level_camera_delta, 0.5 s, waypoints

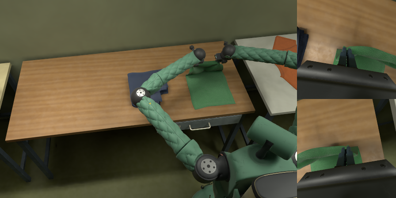R 498 1393 1400, -6 88 46, 99 0 14, 4. L 298 1396 1372, -6 89 46, 99 -1 14, 4. Base. Camera 1656, -1 80 60, 100 2 0

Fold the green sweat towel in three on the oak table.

R501503494501500500498 L501503495501500500497 B500500500
